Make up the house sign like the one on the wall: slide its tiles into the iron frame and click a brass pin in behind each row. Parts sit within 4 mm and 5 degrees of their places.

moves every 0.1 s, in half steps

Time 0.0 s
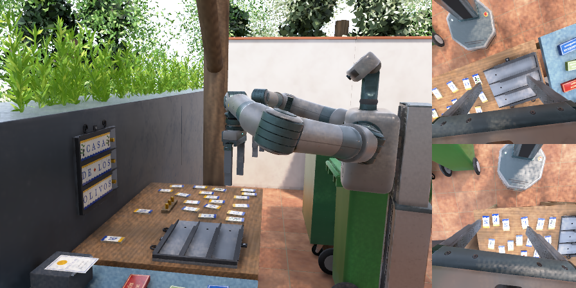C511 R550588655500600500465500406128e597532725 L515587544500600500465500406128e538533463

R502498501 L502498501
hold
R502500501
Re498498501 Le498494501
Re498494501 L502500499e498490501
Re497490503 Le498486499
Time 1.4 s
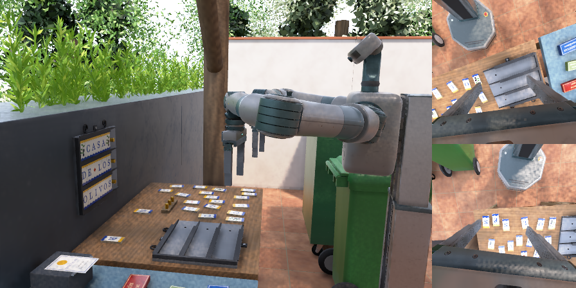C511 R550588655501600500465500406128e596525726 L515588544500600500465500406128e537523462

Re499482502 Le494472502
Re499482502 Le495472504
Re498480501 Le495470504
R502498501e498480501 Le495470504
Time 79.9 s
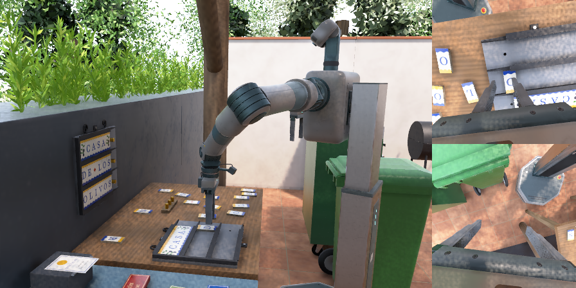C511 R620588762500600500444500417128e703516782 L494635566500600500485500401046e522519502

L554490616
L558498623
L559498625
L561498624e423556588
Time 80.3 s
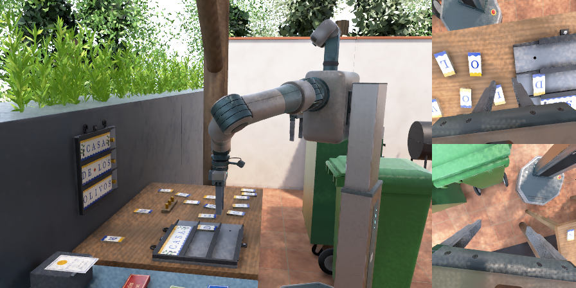C511 R620588762500600500444500417128e703516782 L504634587500600499485499401046e510527512

L561498624e422558599
L558498623e423558610
L559500625502500499500e429562621
L559500625e437564630
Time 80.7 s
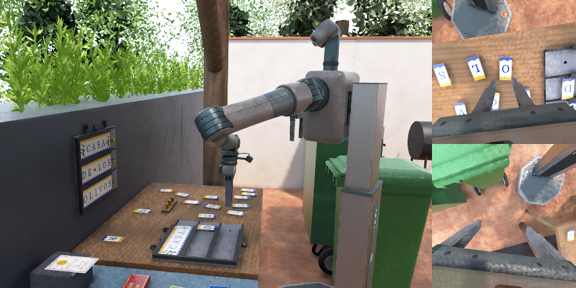C511 R620588763500600500444500417128e703516782 L515634612500600499485499401046e497538531

L559498625e444564640
L558498623e453560647
L560498622
L560498622
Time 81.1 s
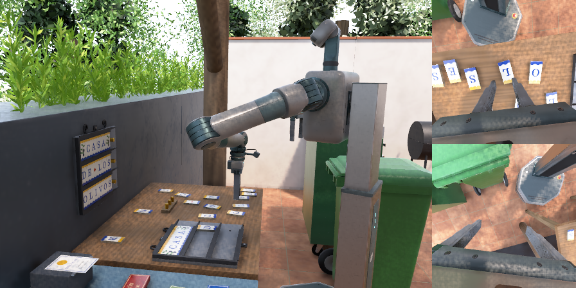C511 R620588763500600500444500417128e703516782 L525634634500600500485500401046e488549557

L560500622
L559500625e493546654
L557502621e502536654
L554508612
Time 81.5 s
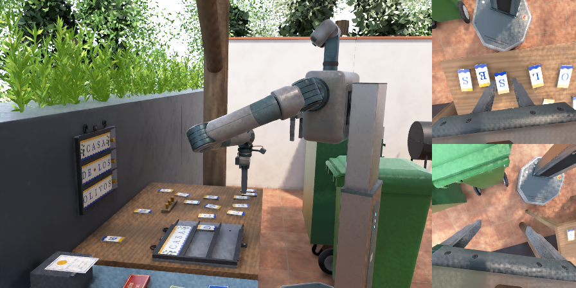C511 R620588763500600500444500417128e703516782 L536634656500600499485499401046e486558584

L547512599
L536514574
L525510550
L513506525
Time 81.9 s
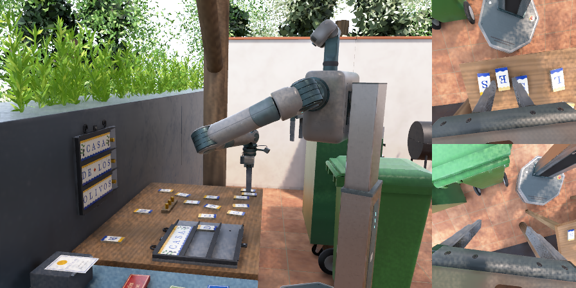C511 R621588763500600500444500417128e703516782 L542636669500600499485499401046e489563602

hold
hold
hold
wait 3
L500498496
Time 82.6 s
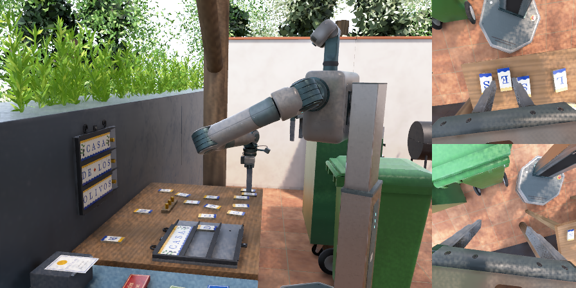C511 R620588763500600500444500417128e703516782 L542637670500600500485500401046e490563603

hold
hold
hold
L503510496
L503520494
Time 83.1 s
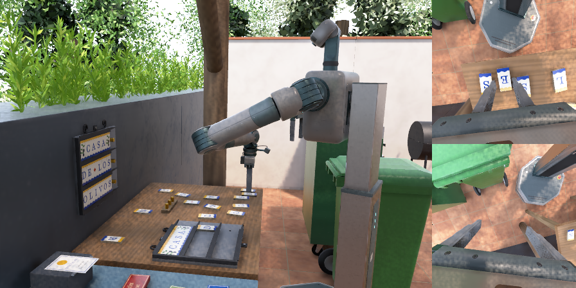C511 R620588763500600500444500417128e703516782 L542637670500600500485500401046e490563603

L505528493
L503528496
L501524497
L501516497
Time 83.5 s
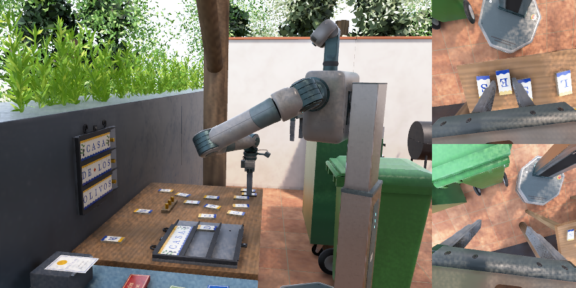C511 R620588763500600500444500417128e703516782 L542642669500600500485500401046e491566602

L501508497
hold
hold
L501498497500500500460
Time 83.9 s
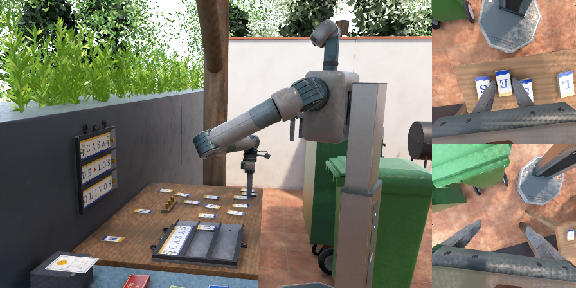C511 R620588763500600500444500417128e703516782 L542643669500600500485500401046e491567602

L501498497500500500460
L501498497501500502460
L501498497501500502490
L501498497500500500490
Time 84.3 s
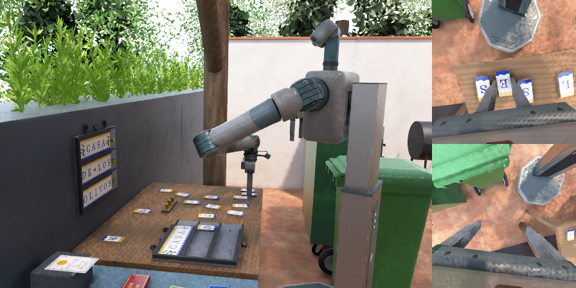C511 R620588763500600500444500417128e703516782 L542643669500600500485500401037e491567602

L501500497500500500490
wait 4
L499482498e492486507
L496464493e488476502
L485448469e478464476
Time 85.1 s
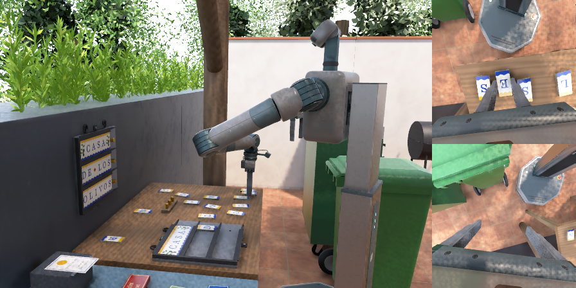C511 R620588763500600500444500417128e703516782 L542641669500600500485500401037e490565602

L472446440e474458439
L456462410e473456401
L445480391
L439494380
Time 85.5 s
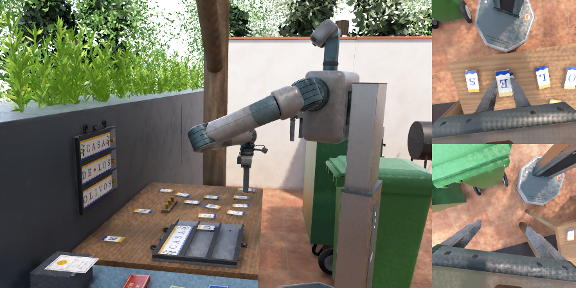C511 R620588763500600500444500417128e703516782 L535634656500600500485500401037e486558587

L438498379
L441498380
L439498380e517446352
L438498379e526440356
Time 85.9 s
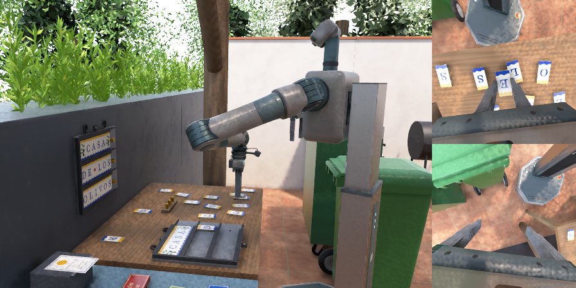C511 R620588763500600500444500417128e703516782 L526634637500600500485500401037e487550560

L438498379e534436358
L438498379
L438498379
L438498379
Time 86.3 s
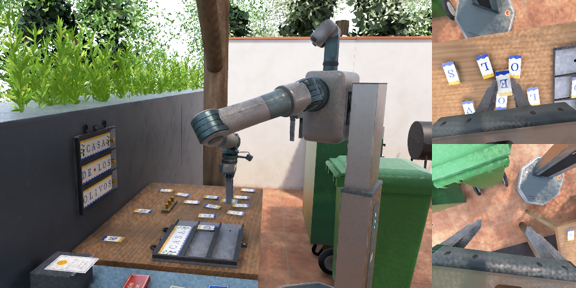C511 R620588762500600500444500417128e703516782 L513634614500600500485500401037e495539535

L438500379
L438502379
L440504382
L445508391
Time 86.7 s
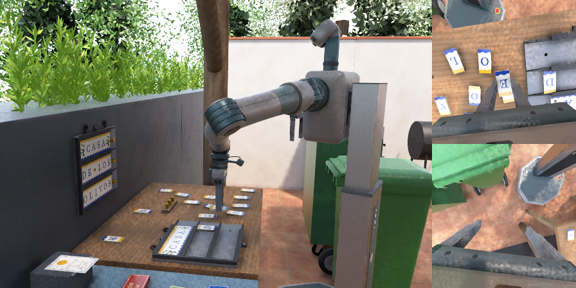C511 R620588762500600500444500417128e703516782 L502634593500600500485500401037e507529516

L452512403
L464514426
L475510450
L488506474
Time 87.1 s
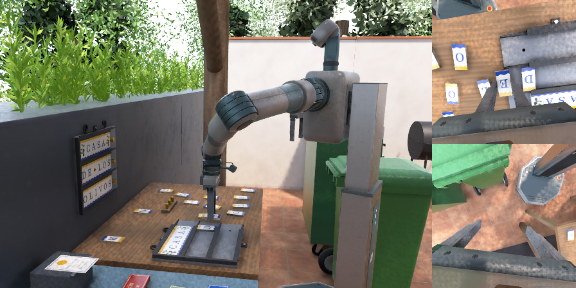C511 R620588762500600500444500417128e703516782 L495636578500600500485500401037e514524508

hold
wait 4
L503498501
hold
L503498501500502500500
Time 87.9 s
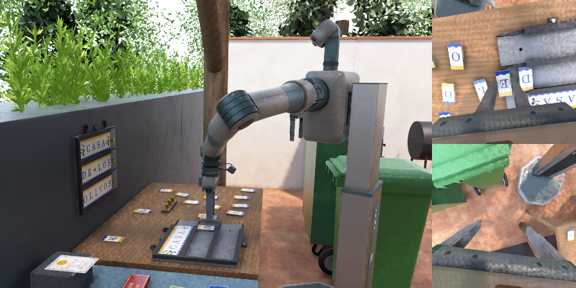C511 R620588762500600500444500417128e703516782 L494637577500600500485500401037e514524508

hold
hold
hold
L501506493
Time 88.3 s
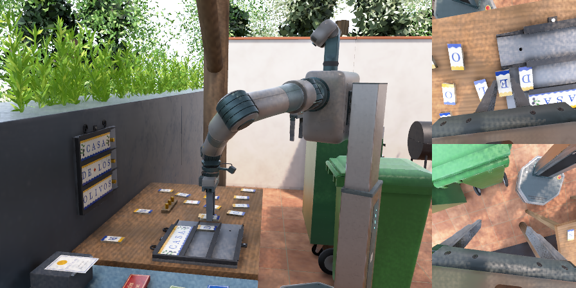C511 R620588762500600500444500417128e703516782 L495637577500600500484500401037e514524508

L499514485500498500500
L496518472
L493516463
L493510454
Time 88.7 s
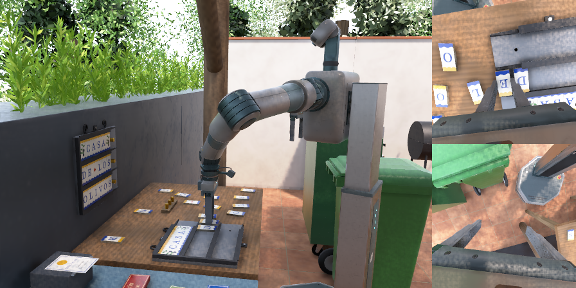C511 R620588762500600500444500417128e703516782 L494640573500600500485500401037e515524507

L493504449
L493500445
L494498447
L494498455
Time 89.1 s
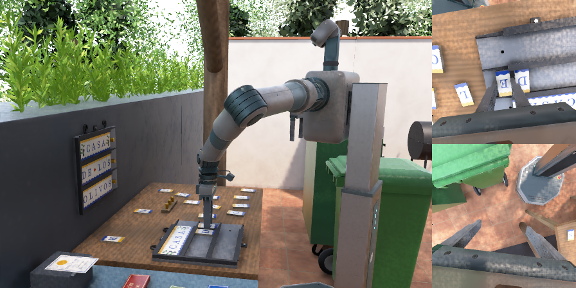C511 R620588762500600500444500417128e703516782 L492641563500600500485500401037e520521503

L495498466500500500510
L498498480500500500509
L500498491
hold
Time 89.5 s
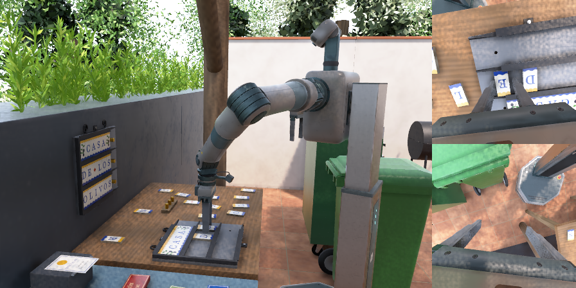C511 R620588762500600500444500417128e703516782 L491640560500600500485500401046e522519502

hold
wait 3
L503482501
L501466506
L492458536
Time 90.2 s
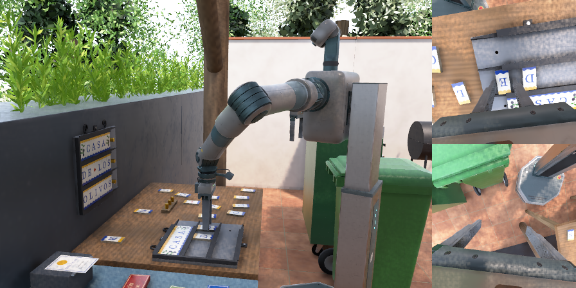C511 R620588762500600500444500417128e703516782 L492637561500600500485500401046e523518501

L484464570
L476478602500502500500
L474490619
L472496627e418546579
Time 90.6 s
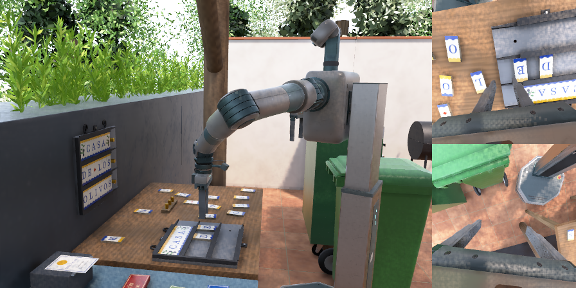C511 R620588762500600500444500417128e703516782 L487634579500600500484500401046e515523508

L471498630e416542589
L470498628501502502500
L471498627
L471498627
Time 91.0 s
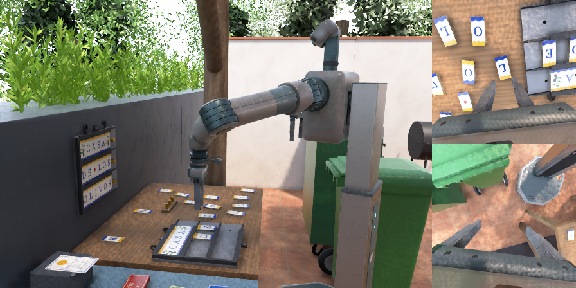C511 R620588762500600500444500417128e703516782 L482634601500600500484500401046e501531523

L471498627500502500500
L471498627
L473500626500502500500e445528617
L475504616501502502500e455524609
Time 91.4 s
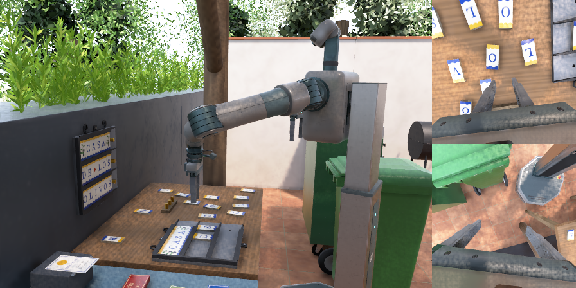C511 R620588763500600500444500417128e703516782 L476634624501600500483500402046e490537543

L476508602e464518597
L483512573
L489514547
L495510523
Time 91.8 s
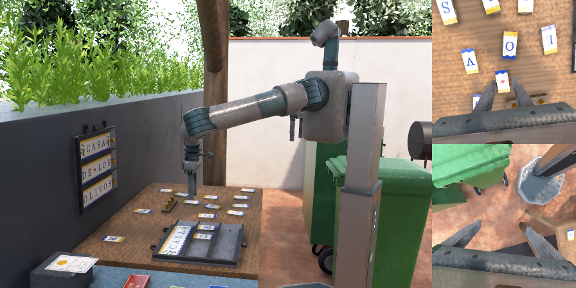C511 R620588763500600500444500417128e703516782 L473636637500600500482500402046e485540557

hold
hold
hold
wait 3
L500498496
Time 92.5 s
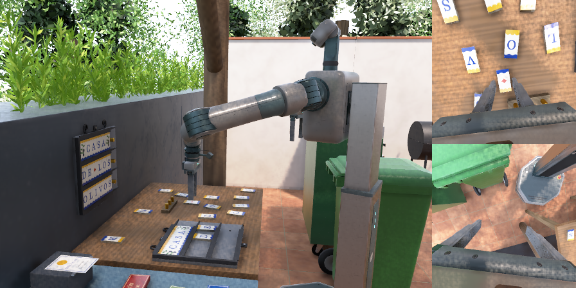C511 R620588763500600500444500417128e703516782 L473637638500600500482500402046e485540558

hold
L501498497
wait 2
L500510500
L500520500
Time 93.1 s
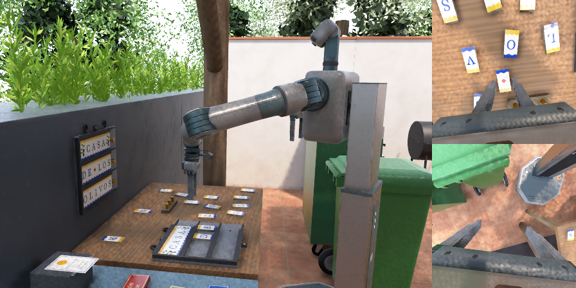C511 R620588763500600500444500417128e703516782 L473637637500600500482500402046e485541558

L500528500
L502528499
L501524497
L499516498
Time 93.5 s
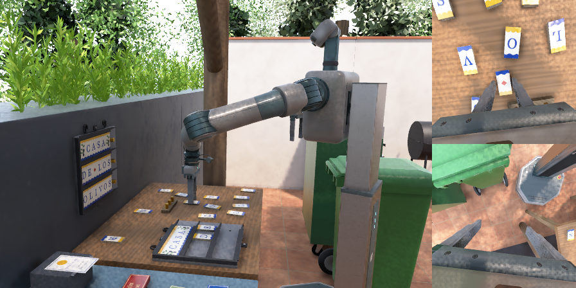C511 R620588763500600500444500417128e703516782 L473642638500600500482500402046e485543559

hold
L502502499
hold
L502498499500500500460
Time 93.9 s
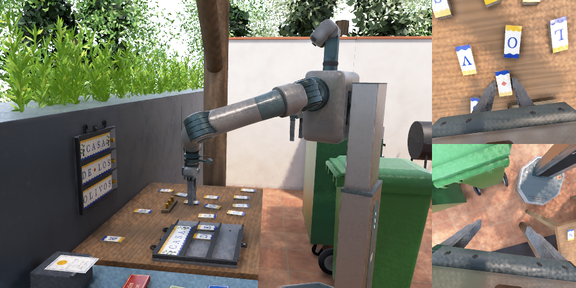C511 R620588763500600500444500417128e703516782 L473643638500600500482500402046e485544559

L502498499500500500460
L502498499500500500460
L501498497500500500490
L501498497500500500490
L501498497500500500490
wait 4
L502482499
